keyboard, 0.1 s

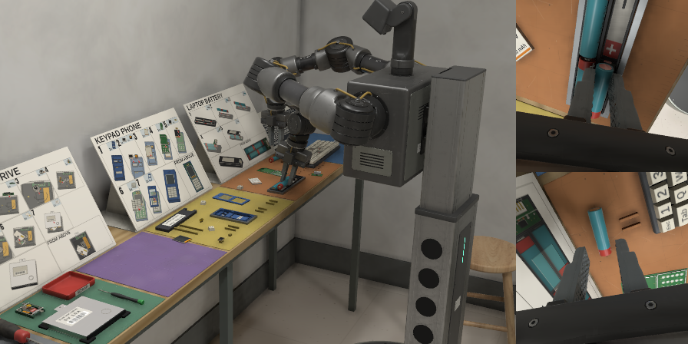R 74 740 2501, 0 100 0, 81 -1 -59, 30. L 104 779 2195, -21 97 12, 86 24 -45, 17. Base. Camera 811, 0 32 95, 100 -1 0

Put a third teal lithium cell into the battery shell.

L> f1 w1 x6
